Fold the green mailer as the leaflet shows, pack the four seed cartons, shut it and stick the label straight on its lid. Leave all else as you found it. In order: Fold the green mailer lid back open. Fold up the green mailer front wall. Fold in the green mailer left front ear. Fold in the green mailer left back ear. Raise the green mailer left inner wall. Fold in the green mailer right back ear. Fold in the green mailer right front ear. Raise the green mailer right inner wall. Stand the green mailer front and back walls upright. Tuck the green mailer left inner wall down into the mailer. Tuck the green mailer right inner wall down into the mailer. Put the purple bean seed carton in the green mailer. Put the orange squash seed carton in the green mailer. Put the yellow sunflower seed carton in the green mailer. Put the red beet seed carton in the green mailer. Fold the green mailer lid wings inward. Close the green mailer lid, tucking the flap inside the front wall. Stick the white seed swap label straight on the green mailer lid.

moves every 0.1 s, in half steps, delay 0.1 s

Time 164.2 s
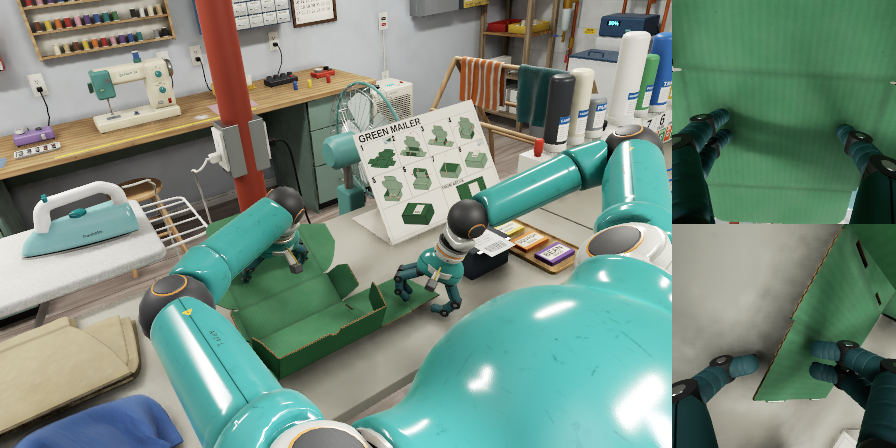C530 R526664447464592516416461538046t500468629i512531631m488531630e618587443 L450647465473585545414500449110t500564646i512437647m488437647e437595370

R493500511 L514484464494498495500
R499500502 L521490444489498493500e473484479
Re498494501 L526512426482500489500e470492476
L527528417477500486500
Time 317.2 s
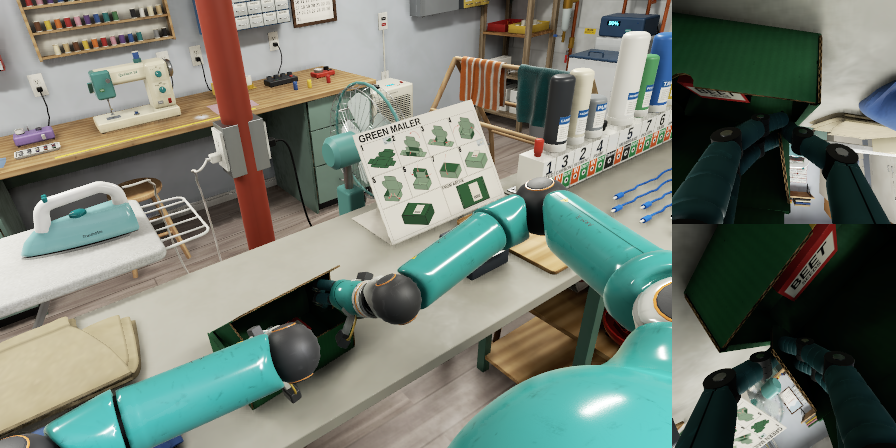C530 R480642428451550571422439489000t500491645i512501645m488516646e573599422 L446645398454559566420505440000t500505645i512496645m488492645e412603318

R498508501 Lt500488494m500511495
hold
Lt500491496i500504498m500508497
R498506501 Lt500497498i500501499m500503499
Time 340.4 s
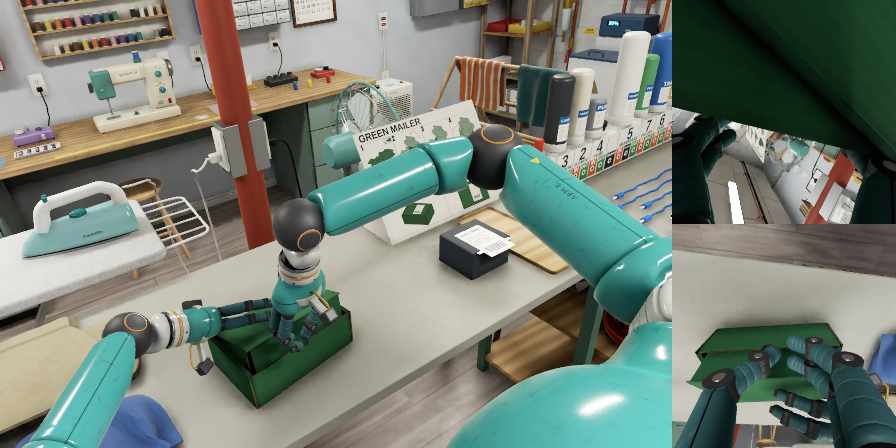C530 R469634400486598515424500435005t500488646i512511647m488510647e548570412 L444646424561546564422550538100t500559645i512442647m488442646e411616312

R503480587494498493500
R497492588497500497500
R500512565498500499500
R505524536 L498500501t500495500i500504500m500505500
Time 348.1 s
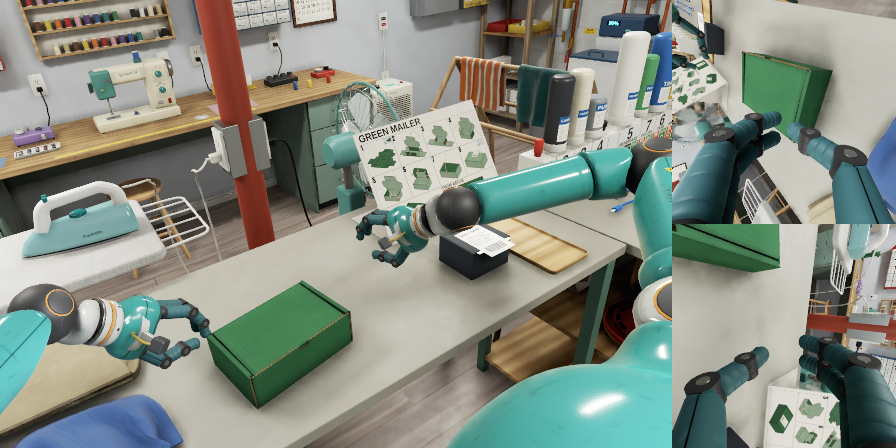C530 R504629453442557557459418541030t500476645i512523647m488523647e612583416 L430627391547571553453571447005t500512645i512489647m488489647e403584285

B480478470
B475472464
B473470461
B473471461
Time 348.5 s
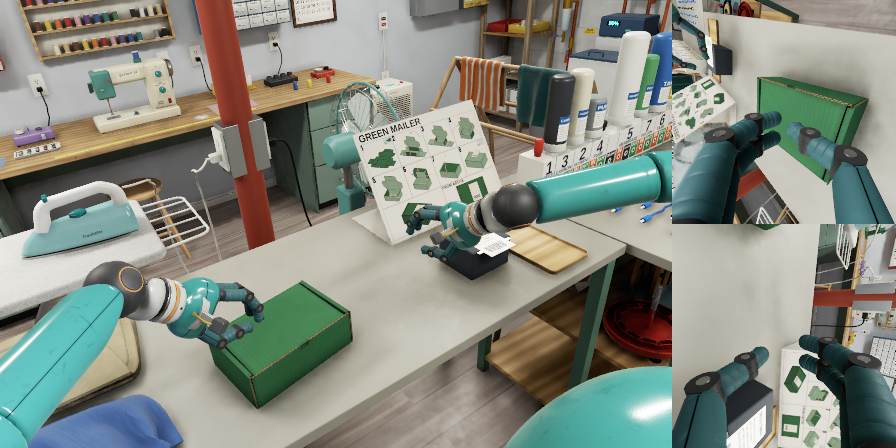C530 R533628454447557563463418544030t500476645i512523647m488523647e634583407 L454627399552571548448571452005t500512645i512489647m488489647e414584295

B475474464
B480478471
B486484479
B493492490
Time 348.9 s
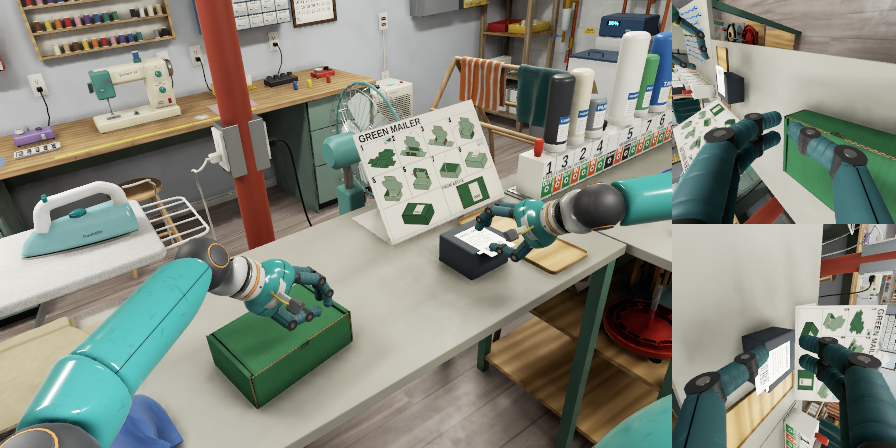C530 R565628451453557568468418547030t500476645i512523647m488523647e662583394 L480626404556571543444571457005t500512645i512489647m488489647e431584306

hold
hold
hold
hold
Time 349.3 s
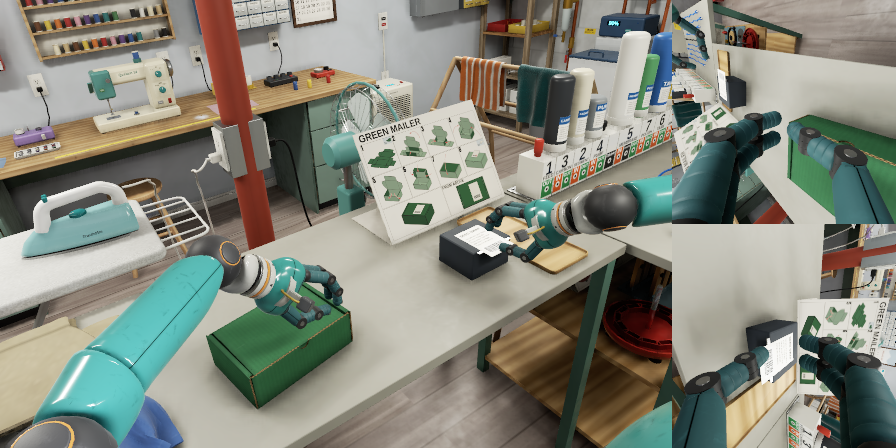C530 R567629450454557568468418548030t500476645i512523647m488523647e666583391 L482627405557571542443571458005t500512645i512489647m488489647e434584307

hold
hold
hold
R528500517
R556500533
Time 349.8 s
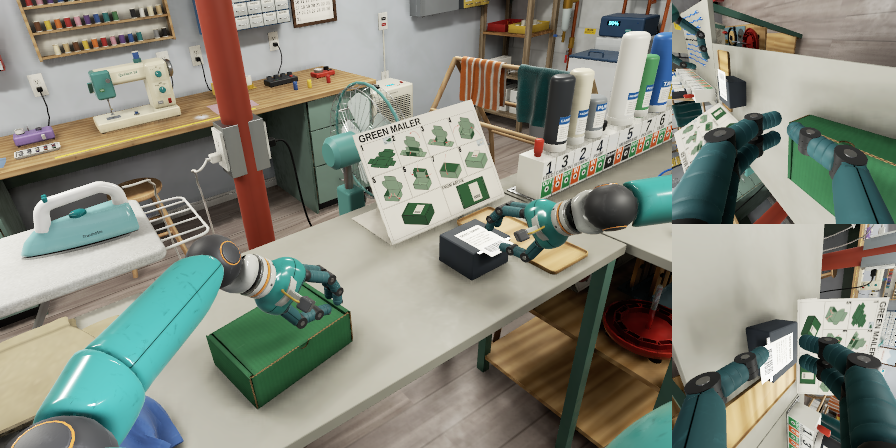C530 R567629450454557568468418548030t500476645i512523647m488523647e666583391 L482627405556571542443571458005t500512645i512489647m488489647e434584307

R566500541
R566500541
R566500539
R561500536
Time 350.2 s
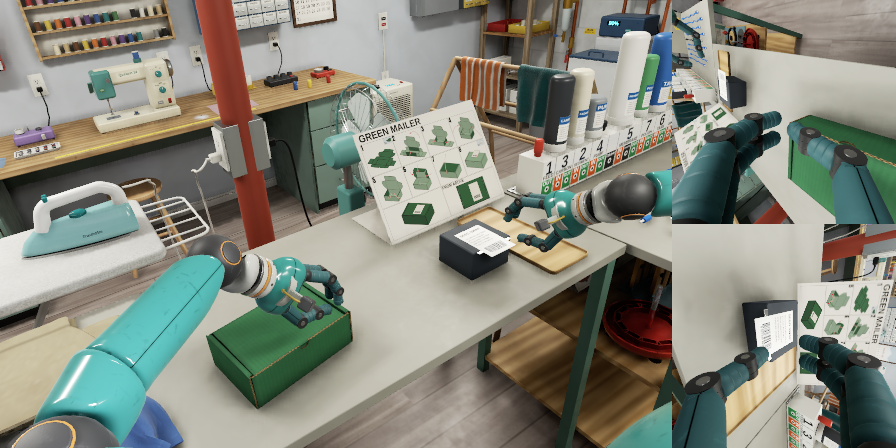C530 R580628458454557568468418548030t500476645i512523647m488523647e673581385 L482627405557571542443571458005t500512645i512489647m488489647e434584307

R538500522
R513500509
hold
hold
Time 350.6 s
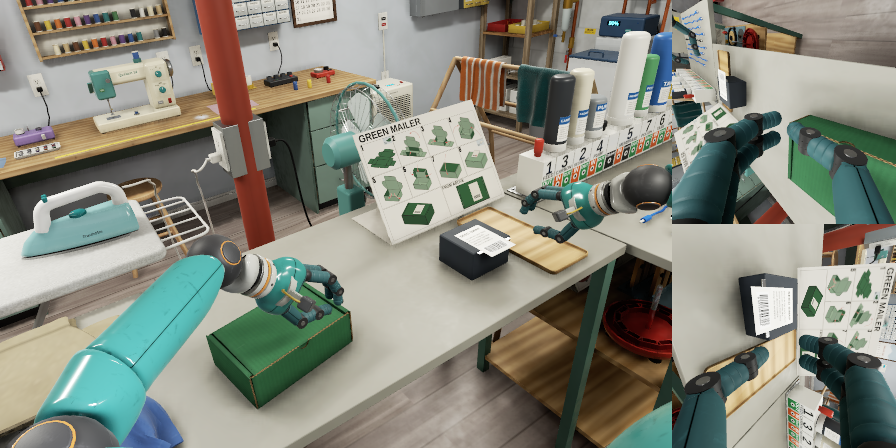C530 R589628464454557568468418548030t500476645i512523647m488523647e676580382 L482627405556571542443571458005t500512645i512489647m488489647e434584307

hold
hold
R494518493512502507500
R488536489525502513500
R485542484528502517500
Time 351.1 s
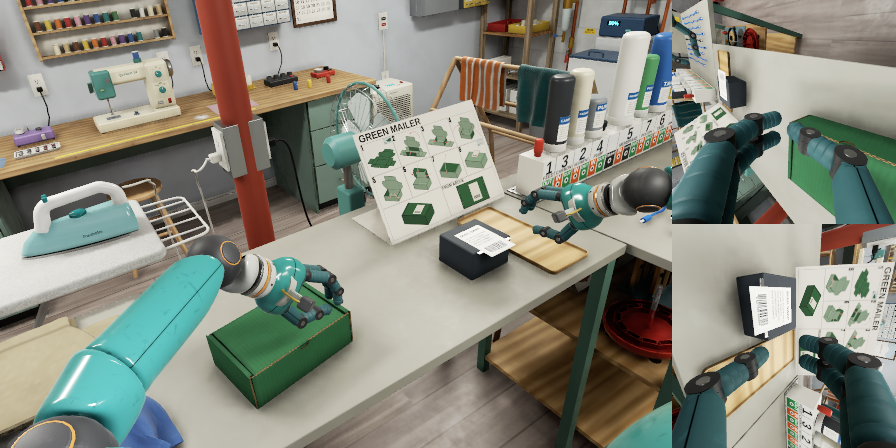C530 R588630463454554570470416545030t500476645i512523647m488523647e677581382 L482627405557571542443571458005t500512645i512489647m488489647e434584307

R483538484528502517500
R483536484528502519500
R483538486528502519500
R484538494524502516500
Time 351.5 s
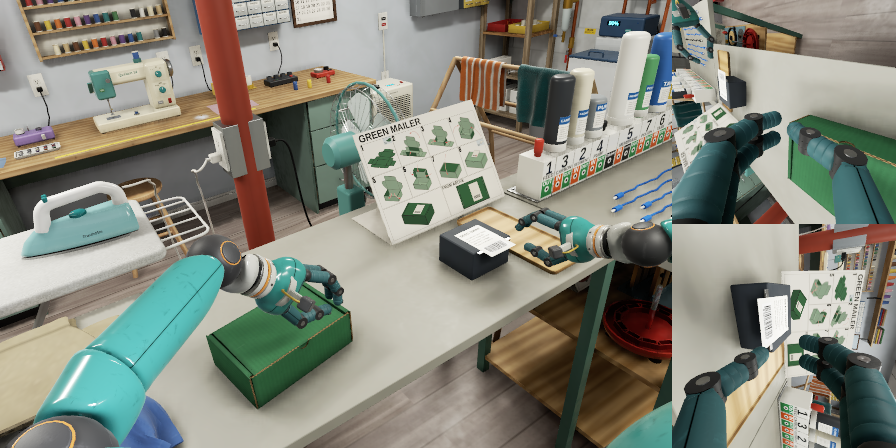C530 R585638460449533580482405527030t500476645i512523647m488523647e678594382 L482627405557571542443571458005t500512645i512489647m488489647e434584307

R483538507518502511500
R481538520
R479534527
R481520528502500499500
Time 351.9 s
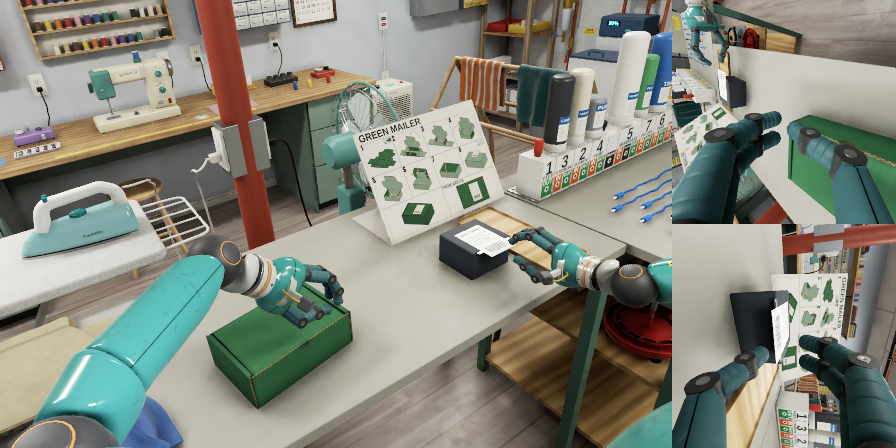C530 R581647461448518584491402515030t500476645i512523647m488523647e675609384 L482627405556571542443571458005t500512645i512489647m488489647e434584307

R485510525
R486504523
R487502520
R491502513
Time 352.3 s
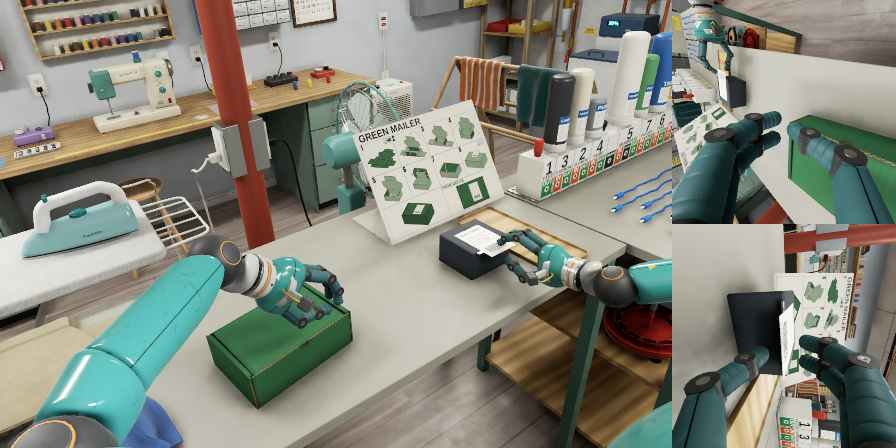C530 R577650467448517584491401514030t500476645i512523647m488523647e671613387 L482627405556571542443571458005t500512645i512489647m488489647e434584307

R497502505
hold
hold
Rt500505500i500495500m500494499
hold
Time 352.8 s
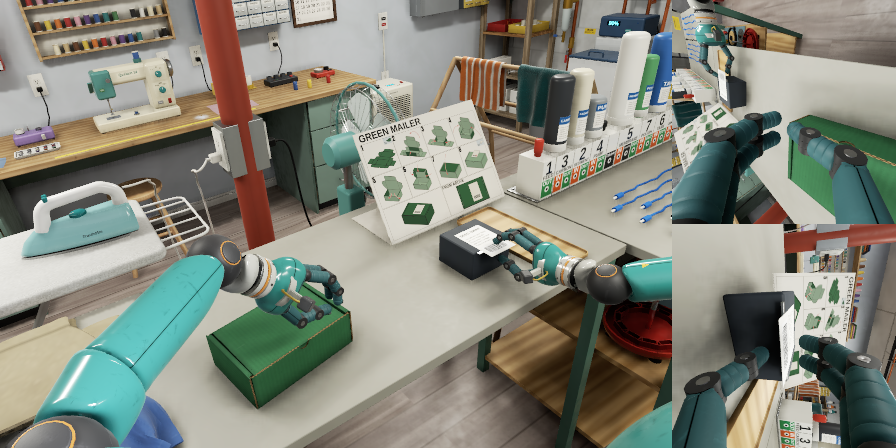C530 R576650468448517584491402515030t500476645i512523647m488523647e670614387 L482627405556571542443571458005t500512645i512489647m488489647e434584307

Rt500505500i500495500m500494500
Rt500505500i500495500m500495500
Rt500505500i500495500m500495500
Rt500505500i500495500m500495500
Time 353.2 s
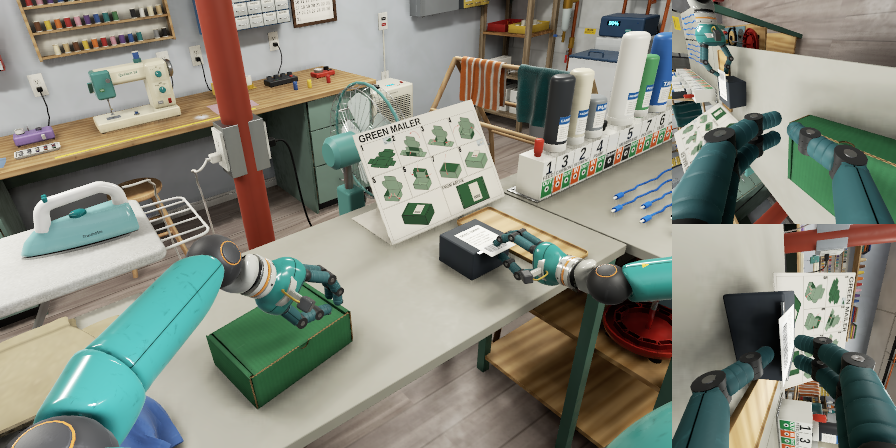C530 R576650468448517584491402515018t500482645i512518647m488517647e670614387 L482627405556571542443571458005t500512645i512489647m488489647e434584307

Rt500505500i500495500m500495500
Rt500505500i500495500m500495500
Rt500505500i500495500m500495500
Rt500505500i500495500m500495500
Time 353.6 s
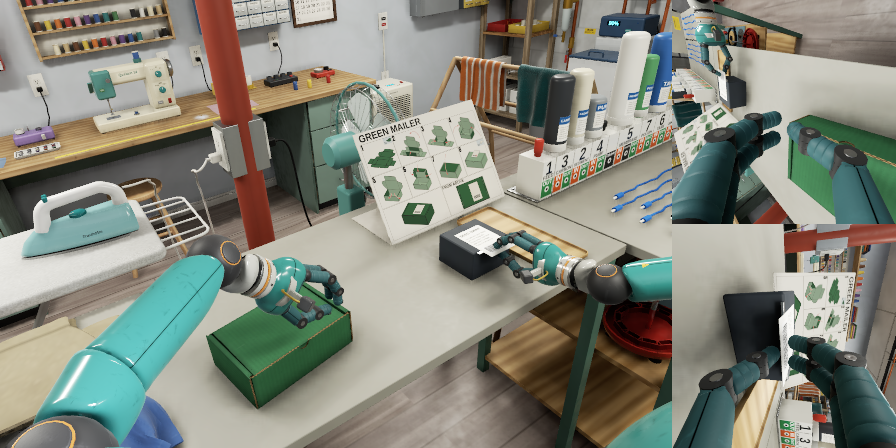C530 R576650468448517584491402515006t500488645i512512647m488511647e670614387 L482627405557571542443571458005t500512645i512489647m488489647e434584307

Rt500505500i500495500m500495500
Rt500501500i500499500m500499500
Rt500503498i500497498m500497498
Rt500506496i500495497m500494497
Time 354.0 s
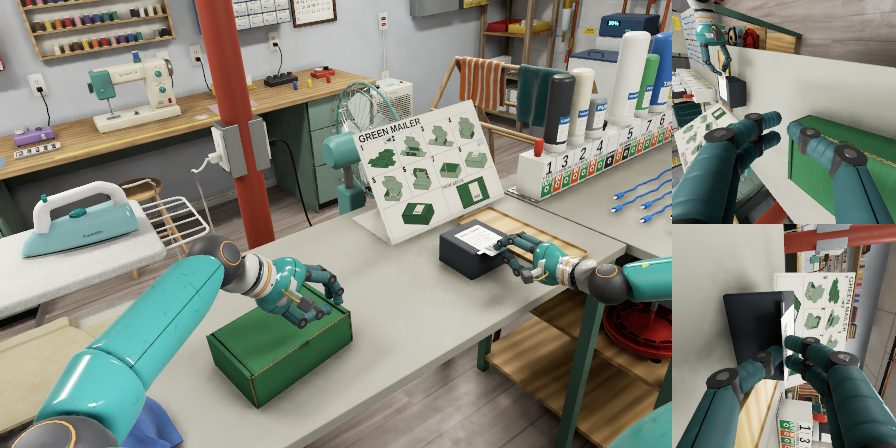C530 R576650468448517584491402515000t500492646i512508647m488508647e670614387 L482627405556571542443571458005t500512645i512489647m488489647e434584307

Rt500508496i500494497m500493497
hold
hold
hold
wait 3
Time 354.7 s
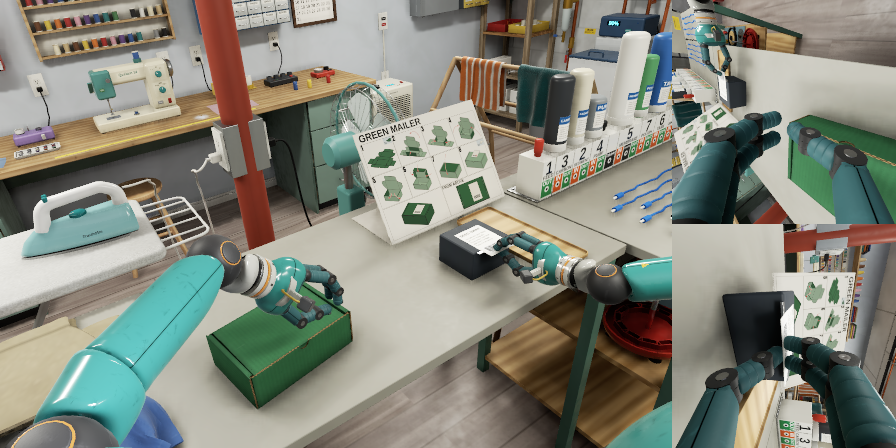C530 R576650468448517584491402515000t500493645i512507646m488507646e670614387 L482627405557571542443571458005t500512645i512489647m488489647e434584307

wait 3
R500498500
R501492498
R501488498
R503488497
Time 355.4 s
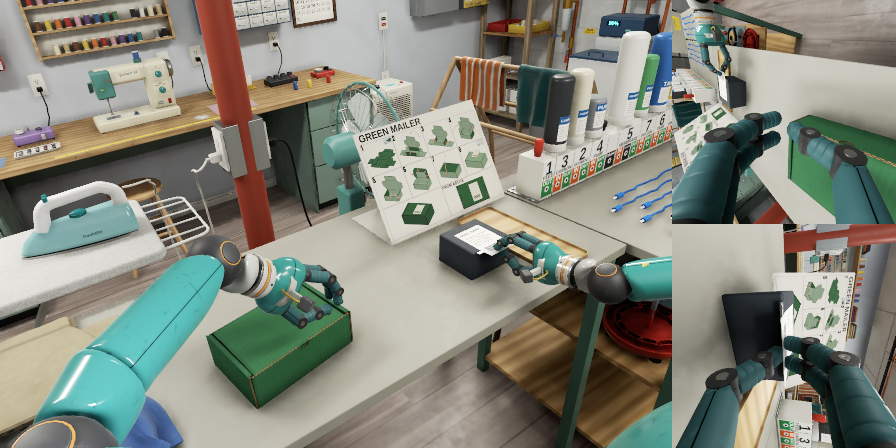C530 R576649468448517584491402515000t500493645i512507646m488507646e670614387 L482627405557571542443571458005t500512645i512489647m488489647e434584307

R503488495
R503488495
R503482497
R503476495
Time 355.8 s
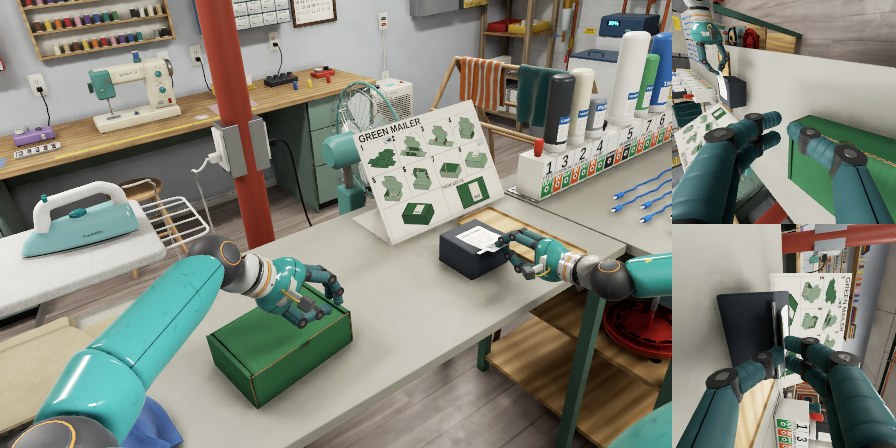C530 R577647468448517584491402515000t500493644i512507646m488506646e671612387 L482627405557571542443571458005t500512645i512489647m488489647e434584307

R504472493
R505472490
R504466493
R501454498
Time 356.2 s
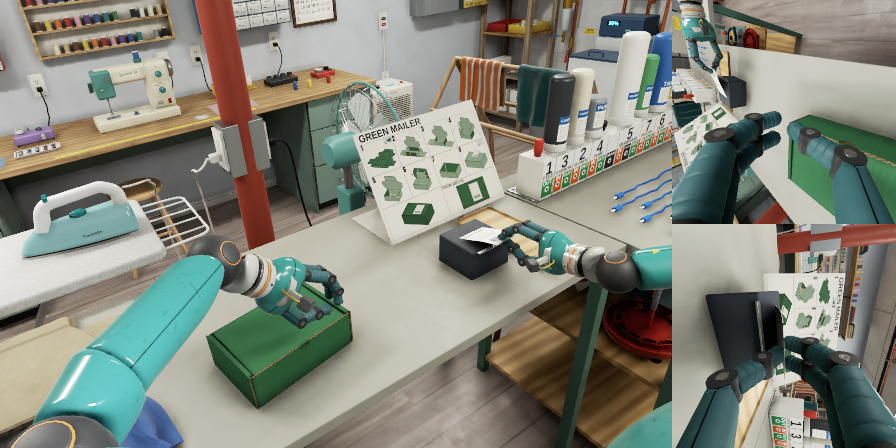C530 R578641466448517584491402515000t500493644i512507646m488506646e673608386 L482627405557571542443571458005t500512645i512489647m488489647e434584307

R500444500
R500444500e502458501
R500444500
R500444500
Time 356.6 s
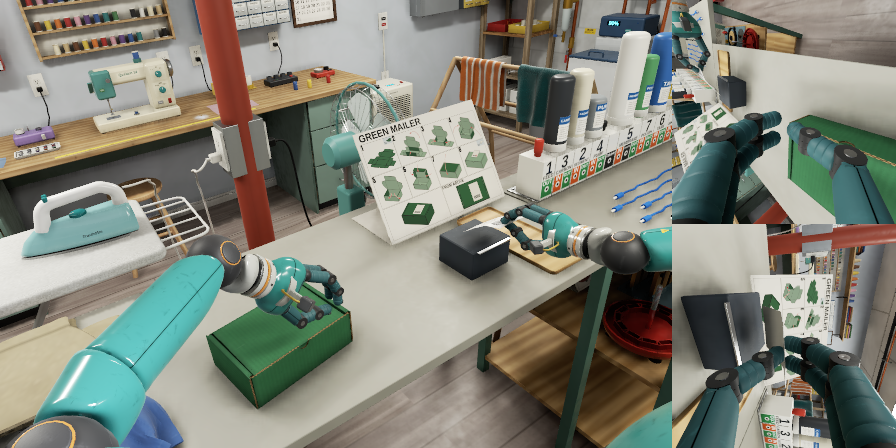C530 R578630466448517584491401514000t500493644i512507646m488506646e674600386 L482627405557571542443571458005t500512645i512489647m488489647e434584307

R499456498
R502478499
hold
hold
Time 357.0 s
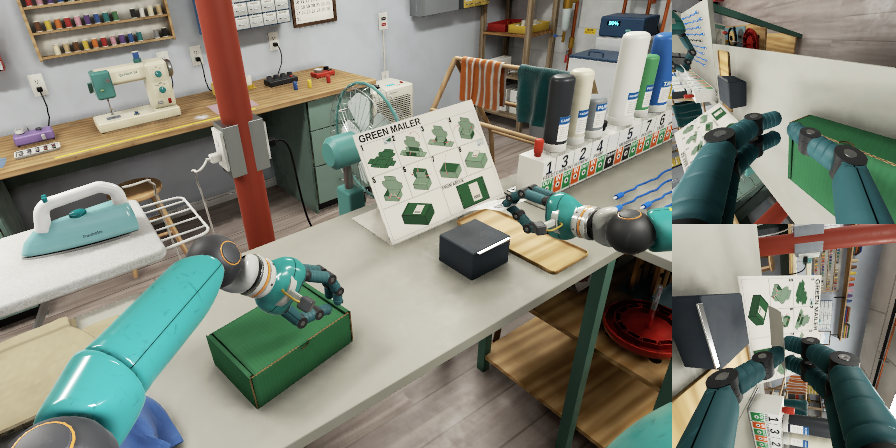C530 R578621466448517584491402514000t500493644i512507646m488506646e675595386 L482626405557571542443571458005t500512645i512489647m488489647e434585307

hold
R467500479498500499500 L490500509500496500500
R435500457493500498500 L482500518500494500500
R422498448493500496500e454508535 L488500514
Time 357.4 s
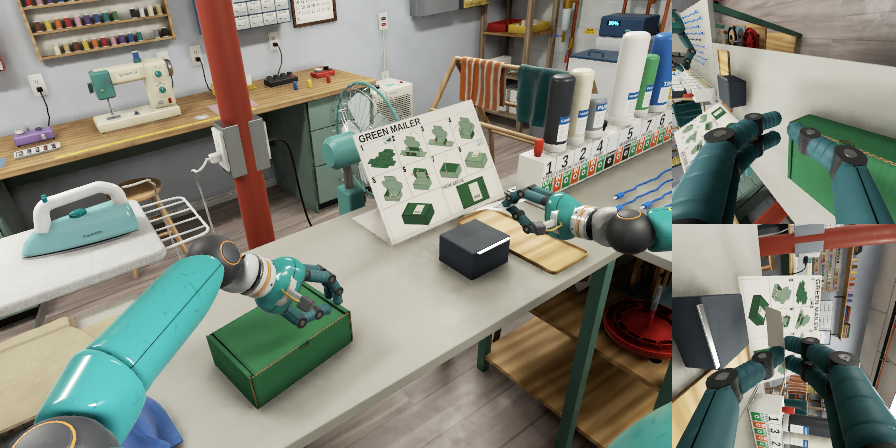C530 R576621464448518584490402515000t500493644i512507646m488506646e674595387 L481627406556571543444571457005t500512645i512489647m488489647e434585307

R424498447492502494500e447504539
R423496446493502496500e439512539 L500500500
R426500447493500496500e434516536
R424492449494500495500e431510535
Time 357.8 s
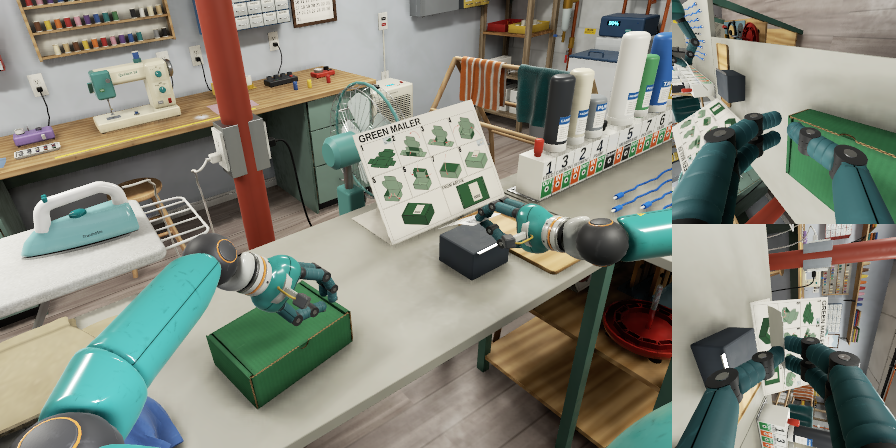C530 R559621452450525583488403521000t500493644i512507646m488506646e662598395 L480627407555571544444570456005t500512645i512489647m488489647e434585309

R424500449494500495500e425510535
R424496449494500495500
R426496449493502496500
R426496449493502496500
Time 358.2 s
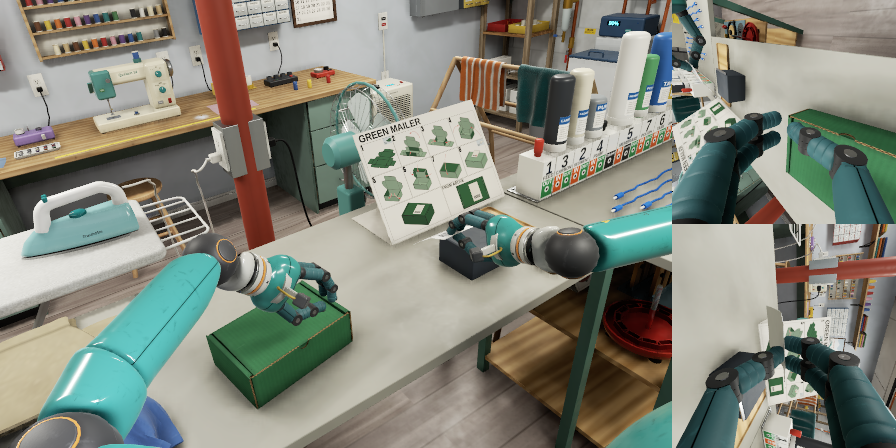C530 R542620441451530582484405525000t500493644i512507646m488506646e646600402 L480627407555571544444571456005t500512645i512489647m488489647e434585308

R424498449493500496500e409502517
R424496449494500495500e405498511
R432496453494500495500e412498505
R457500469
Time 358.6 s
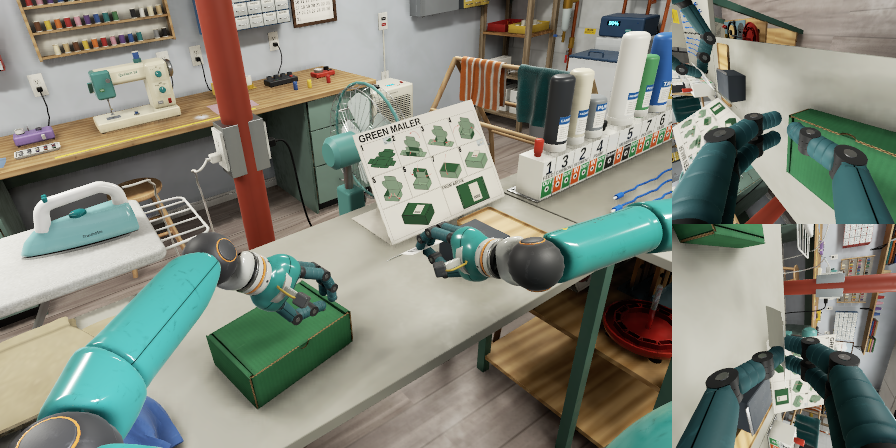C530 R526619430452535581482406530000t500493644i512507646m488506646e625601406 L480627407555571544444571456005t500512645i512489647m488489647e434585308

R485498490
hold
hold
hold
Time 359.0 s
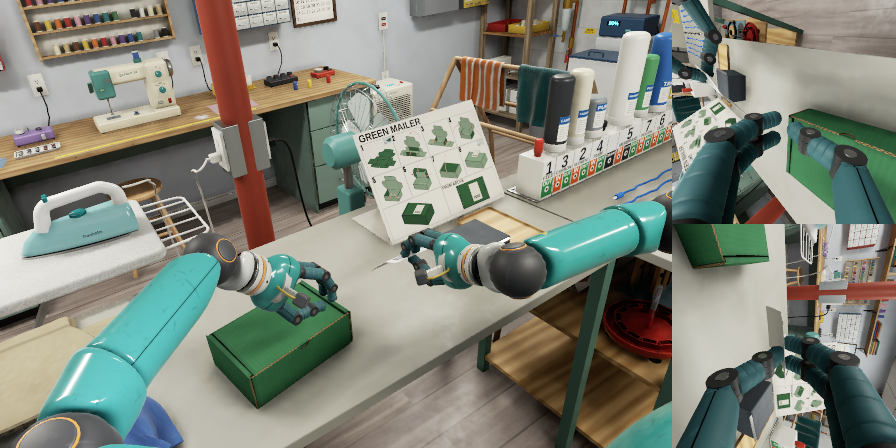C530 R520619425453537580481407532000t500493644i512507646m488506646e618601406 L480627407555571544444571456005t500512645i512489647m488489647e434585308

B504504504
B509512511
B515520519
B520526525
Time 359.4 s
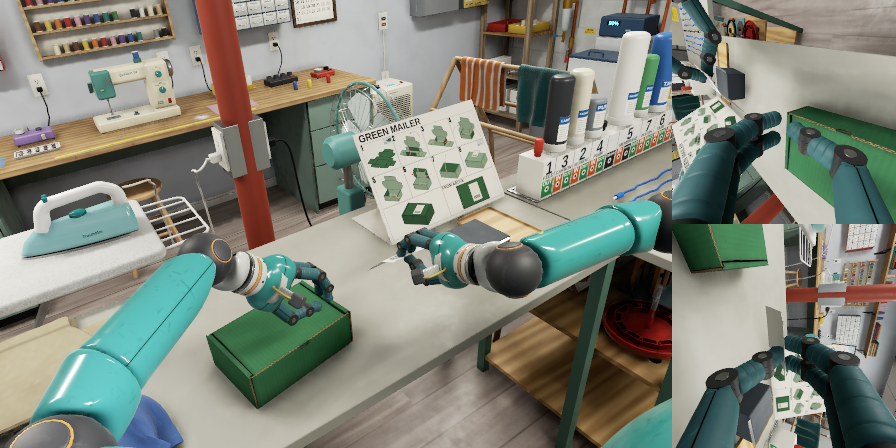C530 R517619426451537579481407532000t500493644i512507646m488506646e614601407 L476626407554571545445570455005t500512645i512489647m488489647e431585307

B523530529
B524532531
B523531531
B521528528
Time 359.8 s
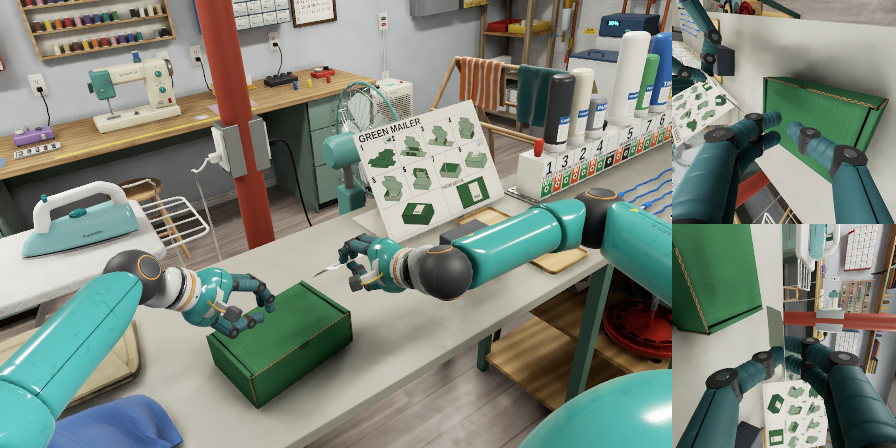C530 R489619425445537575478407530000t500493644i512507646m488506646e588601415 L450627403551571549449571451005t500512645i512489647m488489647e414585299

B518523523
B513516516
B507509509
hold
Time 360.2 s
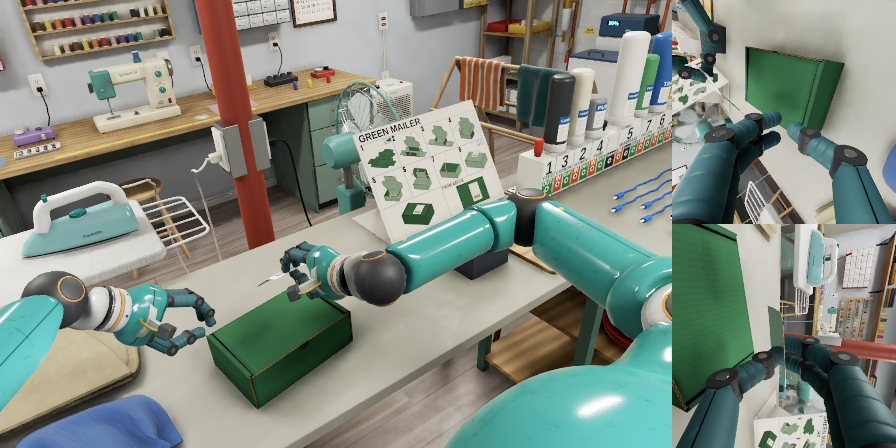C530 R466619422440538571475407528000t500493644i512507646m488506646e566601419 L429627397547571553453571447005t500512645i512489647m488489647e401585292

R506498498m500493497
hold
hold
hold
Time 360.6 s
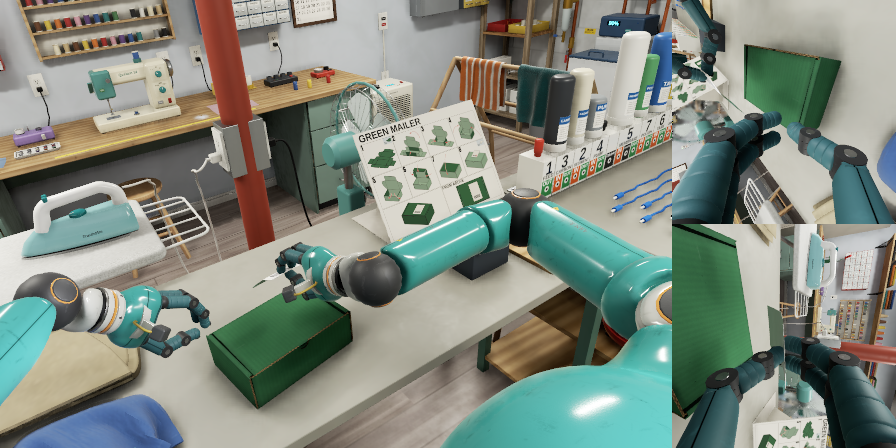C530 R466619421439537570476407528000t500493644i512507646m488506646e565601419 L429626397547571553453571447005t500512645i512489647m488489647e401585291

hold
hold
R499514502491500492500 L517516535
R495528506485500486500 L531534568
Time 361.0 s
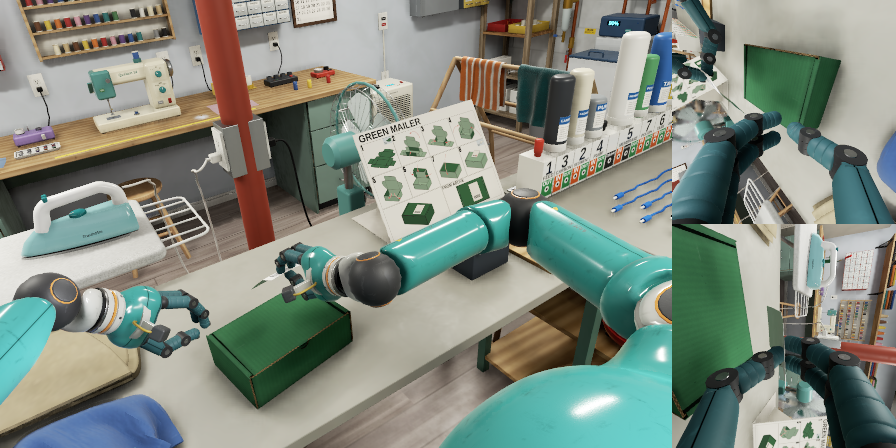C530 R465619422439537570475407528000t500493644i512507646m488506646e565601419 L428627397547571553453571447005t500512645i512489647m488489647e401585291

R496532507486500488500 L537542583
R497530505489500491500 L535538582
R500526500 L536538579e528520579
R499524498 L532536574
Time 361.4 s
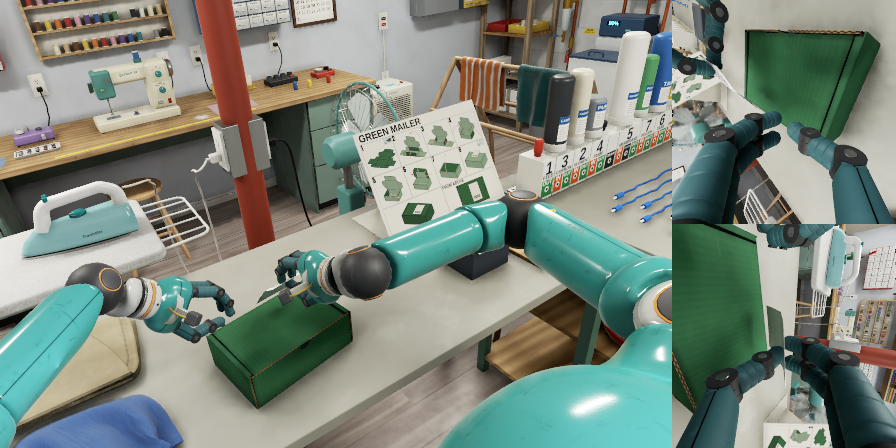C530 R465626423443549566467413537000t500493644i512507646m488506646e564602419 L435634413547571553453571447005t500512645i512489647m488489647e404591308

R503522495 L520522546
R505518494 L506506515
R506516492e504502499
R506516492
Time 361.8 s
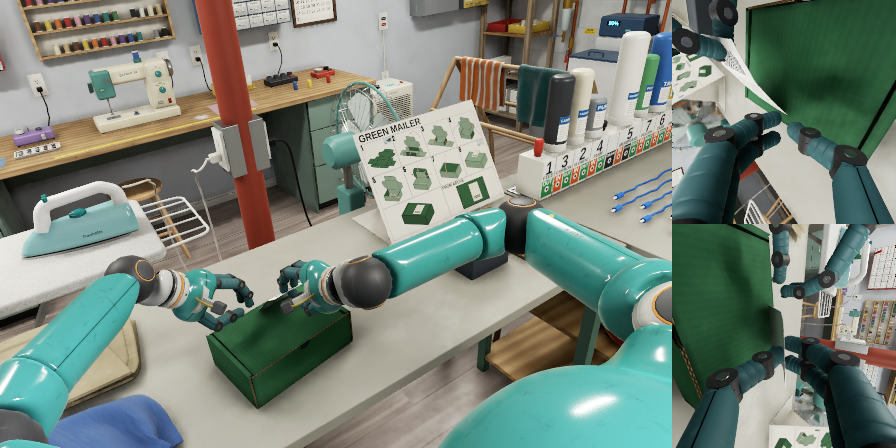C530 R465631422444550566467413537000t500493644i512507646m488506646e564605419 L440639423547571553453571447005t500512645i512489647m488489647e408594318

R505518494
R505522494
R505518494
R505518494
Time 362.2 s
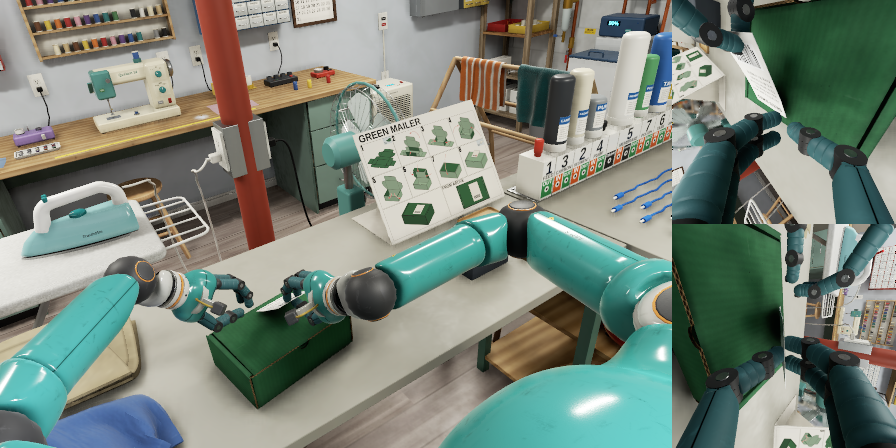C530 R466635420444550566467413537000t500493644i512507646m488506646e565607419 L440639423547571553453571447005t500512645i512489647m488489647e408593318

R505520496
R505520496
R505518494
R504516493
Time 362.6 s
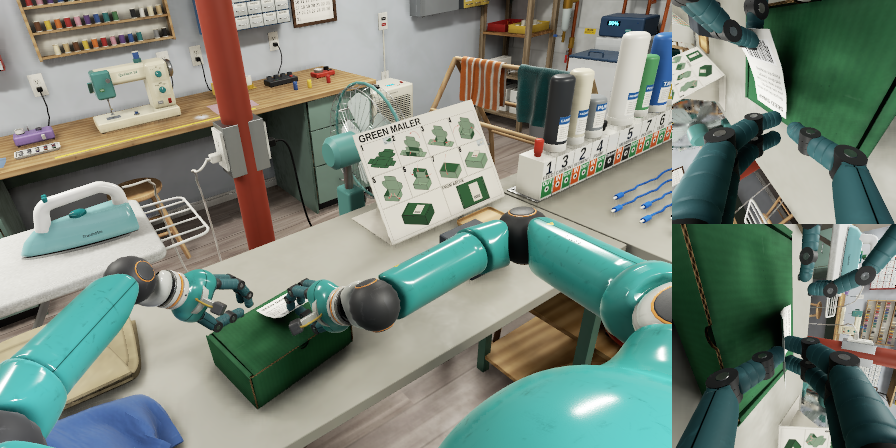C530 R467639419444550566467413537000t500493644i512507646m488506646e566610418 L440639423547571553453571447005t500512645i512489647m488489647e408593318

R505516494
R505514494
R503508497
hold
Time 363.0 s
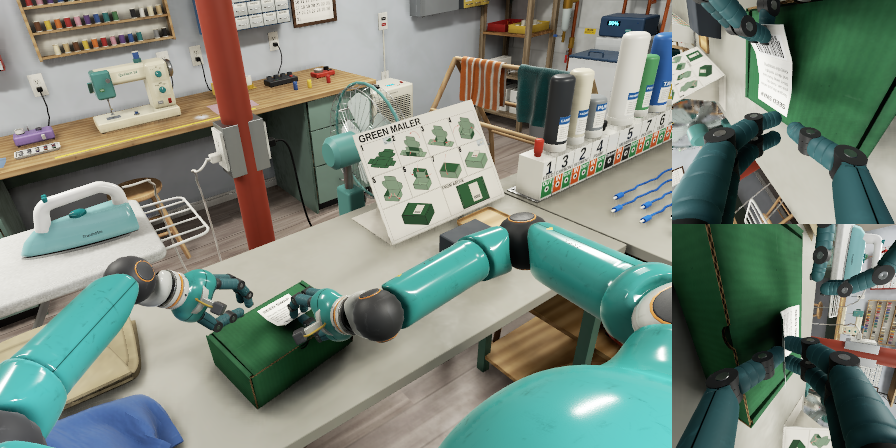C530 R468642418444550566467413537000t500493644i512507646m488506646e566612418 L440639423547571553453571447005t500512645i512489647m488489647e408593318

hold
L539506518
L575514534
L587516539
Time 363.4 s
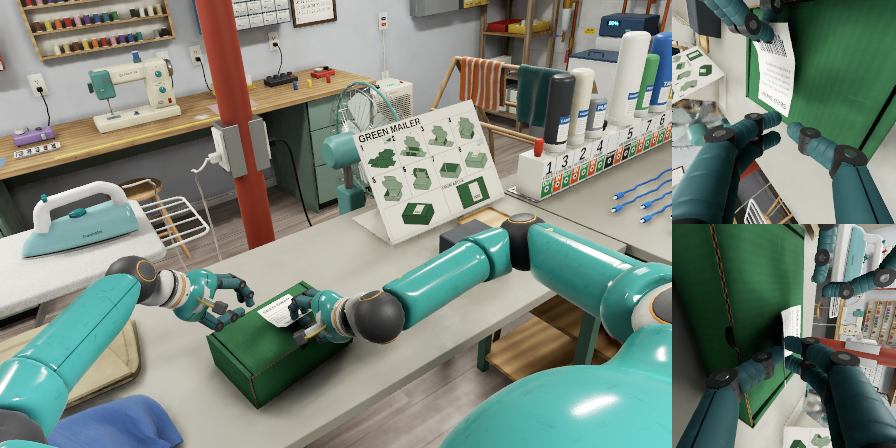C530 R468642418444550566467413537000t500493644i512507646m488506646e566612418 L443640424547571553453571447005t500512645i512489647m488489647e409594319

L574516532e527498542
L543516519
L514520506
L500520500
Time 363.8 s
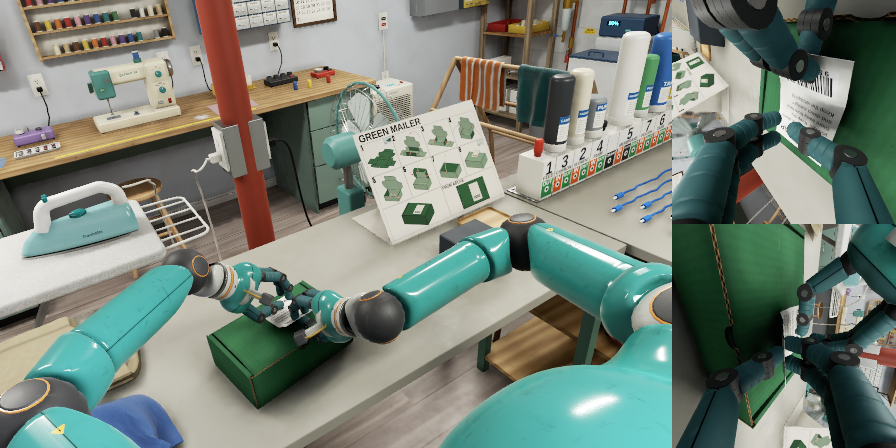C530 R468642418444550566467413537000t500493644i512507646m488506646e566612418 L458643431547571553453571447005t500512645i512489647m488489647e414594328

Rt500505498i500496498m500494497 L498518501
Rt500502499i500499499m500498499 L500512500
R500500500t500499500i500501500m500501500 L500508500
Rt500498500i500502500m500502500
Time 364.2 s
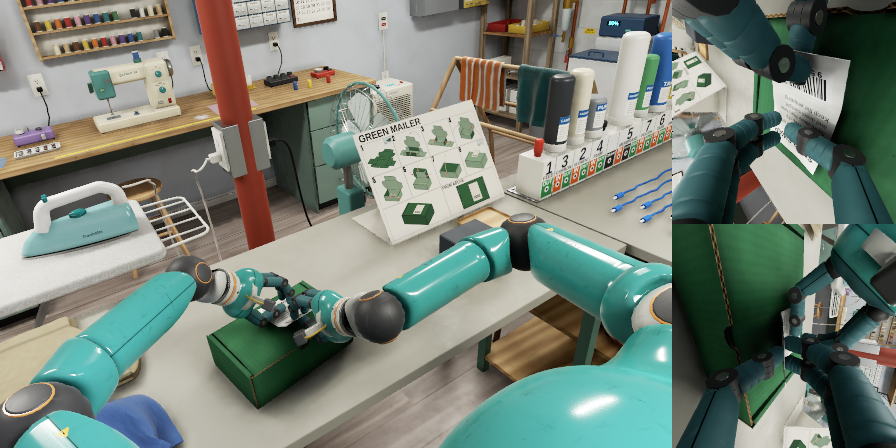C530 R468642418444550566467413537000t500493645i512507646m488506646e566612418 L458646431547571553453571447002t500509644i512489647m488489647e415596328

Rt500496500i500503500m500504500 Lt500504502
Rt500495500i500505500m500505500 Lt500505503
Rt500492500i500506500m500508500 Lt500506503
Rt500492500i500505500 Lt500507503
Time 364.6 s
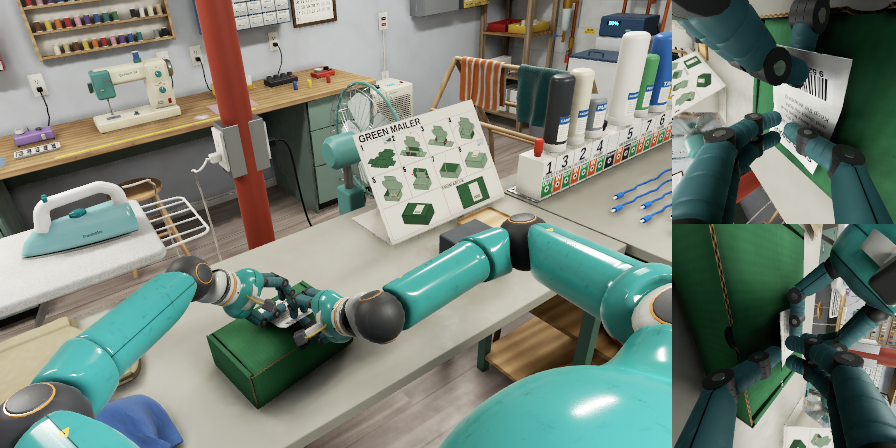C530 R468642418444550566467413537004t500489645i512510646m488510646e566612418 L458646431547571553453571447002t500508644i512489647m488489647e415596328

Rt500493500 Lt500507503
R500500500t500495501i500502501 Lt500508503
hold
Lt500509503
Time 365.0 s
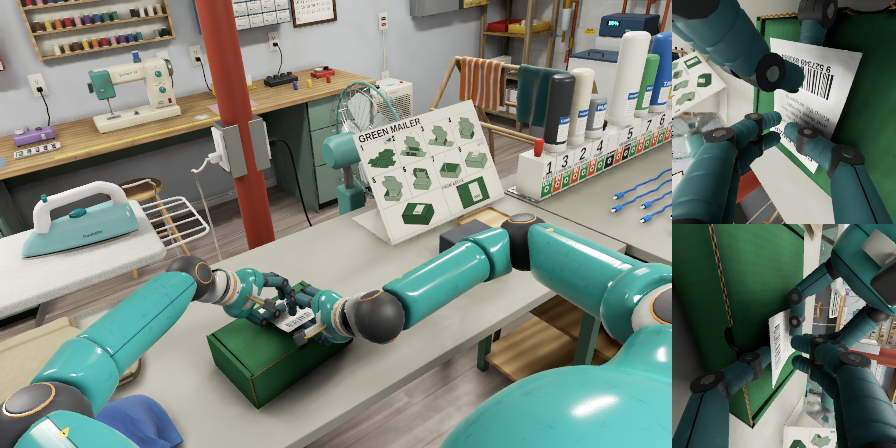C530 R468642418444550566467413537018t500480645i512515646m488516646e566612418 L458646431547571553453571448002t500509645i512489647m488489647e415596328

Rt500501500
R500498500 Lt500509503
Rt500502500 Lt500509503
Rt500502500 Lt500510503
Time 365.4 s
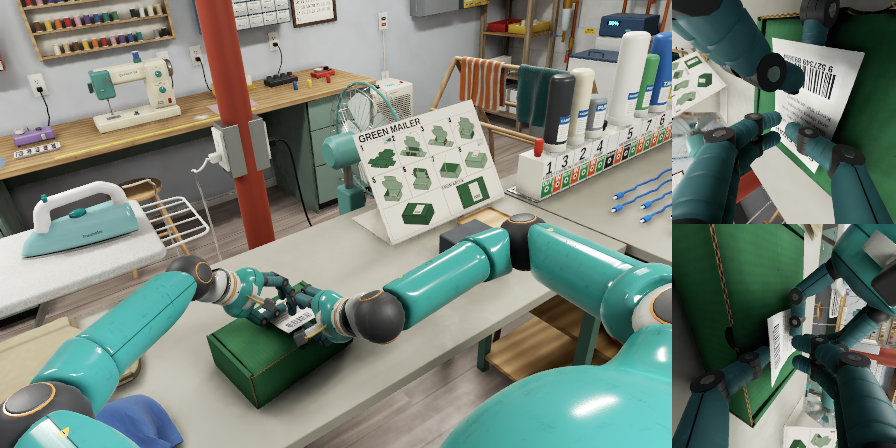C530 R468642418444550566467413537019t500480646i512516647m488516646e566612418 L458646432547570553453571448003t500510645i512489647m488489647e415596328

Rt500502500
Rt500502500 Lt500510503
hold
Lt500510503
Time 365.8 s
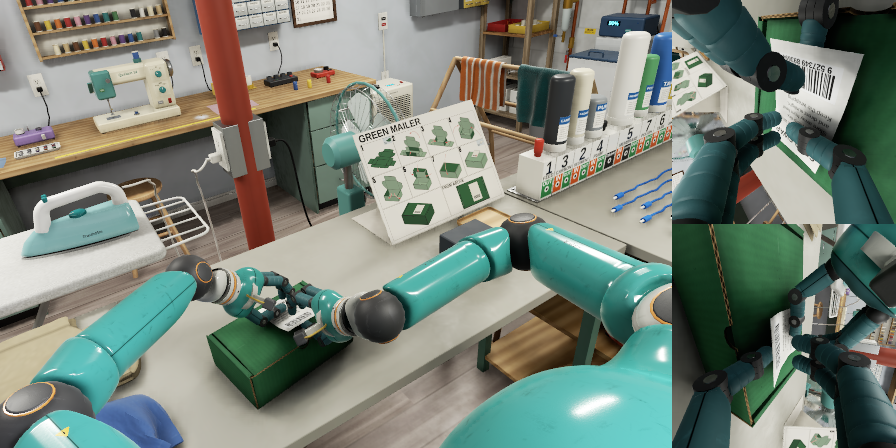C530 R468642418444550566467413537017t500482646i512516647m488516646e566612418 L458646432547570553453571448004t500511645i512489647m488489647e415596328

hold
Rt500501499 Lt500510503
R503498497
R507498494 Lt500510503
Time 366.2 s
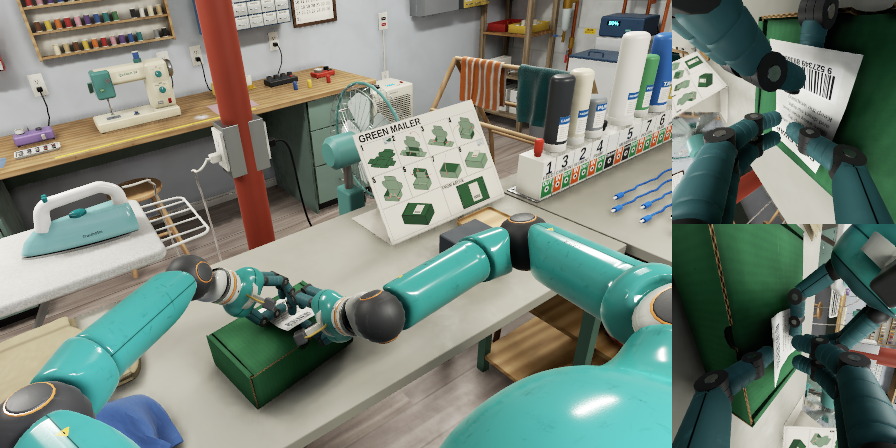C530 R468642418444550566467413537016t500483646i512516647m488516646e566612418 L458646432547570554453571448004t500511645i512489647m488489647e415596328

R509498489e501492502
R511496486 Lt500511504
R511496486
R511498488
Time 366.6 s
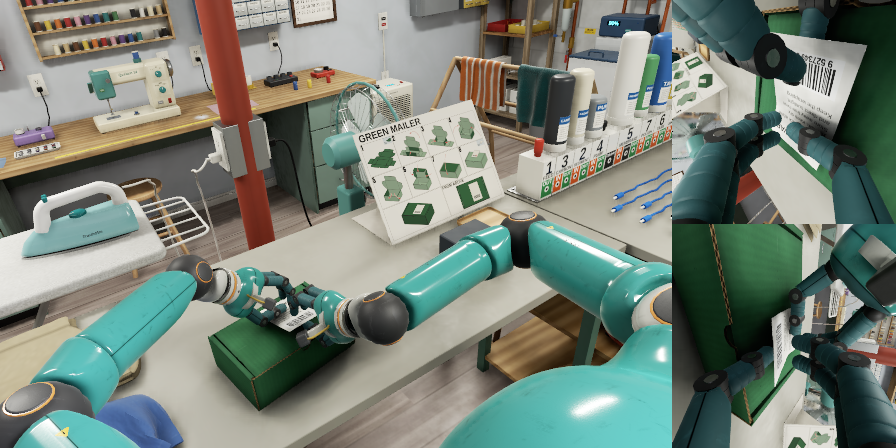C530 R470641416443549566467413537017t500482646i512516647m488516646e566611418 L458646431547570553453571448004t500511645i512489647m488489647e415596328

R511498488
R511496488
R509496489t500502499
R514496492499500498500 Lt500511503
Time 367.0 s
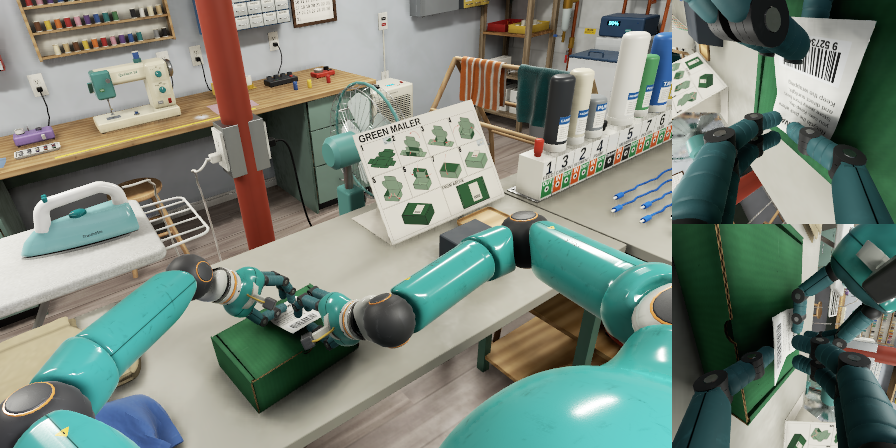C530 R472641414443549566467413537017t500482646i512516647m488516646e567611418 L458646432547570553453571448005t500511645i512489647m488489647e415596328

R532488509497500497500
R550480533492500494500
R541488548483500486500e558460512
R523500549475500480500e536458508
